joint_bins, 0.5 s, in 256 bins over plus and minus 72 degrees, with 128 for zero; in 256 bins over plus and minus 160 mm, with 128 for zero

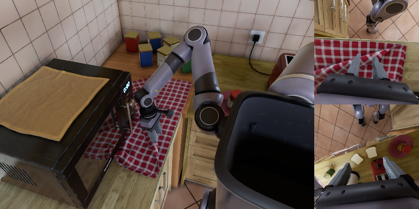R joints 154 20 -121 83 -32 98 -130, 374 -124 401, 0 0 -100, 0 100 0, 94. L joints 122 23 99 135 -111 -62 -56, 78 462 71, 1 -23 -97, -100 0 -1, 36. Torso joints 420. Camera -461 181 844, 64 33 -69, 44 -90 -2

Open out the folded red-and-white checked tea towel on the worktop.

128 128 128 128 128 128 128 255 129 171 110 121 120 125 100 97 128
